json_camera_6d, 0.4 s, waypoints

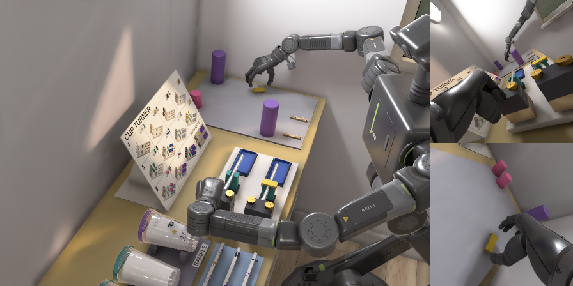R 188 -253 2182, -8 64 76, -99 4 -13, 63, tips 15 8 124, 24 86 126, 6 86 126, -10 40 66, -21 39 60. L 9 164 1562, 8 32 94, -16 94 -30, 0, tips 21 -44 80, 17 -51 125, 6 -43 75, -10 -40 67, -22 -39 60. Base. Camera 2029, 6 -77 -63
{"right": {"position": [0.188, -0.253, 2.182], "rotation": [0.114, 0.767, -0.632, -0.990, 0.038, -0.133], "gripper": 0.063, "thumb": [0.015, 0.008, 0.124], "index": [0.024, 0.086, 0.126], "middle": [0.006, 0.086, 0.126], "ring": [-0.010, 0.040, 0.066], "little": [-0.021, 0.039, 0.060]}, "left": {"position": [0.009, 0.164, 1.562], "rotation": [0.984, 0.129, -0.126, -0.162, 0.940, -0.302], "gripper": 0.000, "thumb": [0.021, -0.044, 0.080], "index": [0.017, -0.051, 0.125], "middle": [0.006, -0.043, 0.075], "ring": [-0.010, -0.040, 0.067], "little": [-0.022, -0.039, 0.060]}, "base": [0.000, 0.000, 0.000]}

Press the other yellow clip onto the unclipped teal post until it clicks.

{"right": {"position": [0.188, -0.239, 2.196], "rotation": [0.114, 0.766, -0.632, -0.990, 0.038, -0.132], "gripper": 0.063, "thumb": [0.015, 0.008, 0.125], "index": [0.023, 0.086, 0.126], "middle": [0.006, 0.086, 0.126], "ring": [-0.010, 0.040, 0.066], "little": [-0.021, 0.039, 0.060]}, "left": {"position": [0.010, 0.174, 1.572], "rotation": [0.984, 0.121, -0.132, -0.158, 0.935, -0.317], "gripper": 0.000, "thumb": [0.021, -0.044, 0.080], "index": [0.017, -0.051, 0.125], "middle": [0.006, -0.043, 0.075], "ring": [-0.010, -0.040, 0.067], "little": [-0.023, -0.039, 0.061]}, "base": [0.000, 0.000, 0.000]}
